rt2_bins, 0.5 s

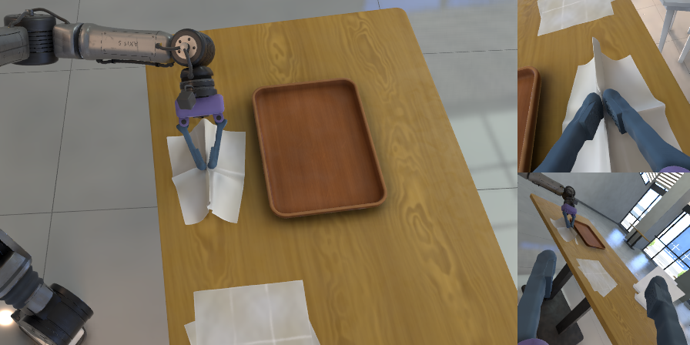R 440 -141 1023, 4 100 -7, 92 -1 40, 100. L 343 508 800, 56 -59 -58, -72 -69 0, 2. Camera 787 62 1769, -31 42 -85, 81 59 0

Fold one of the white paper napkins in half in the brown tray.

0 128 128 128 128 128 128 0 128 128 150 128 128 128 243
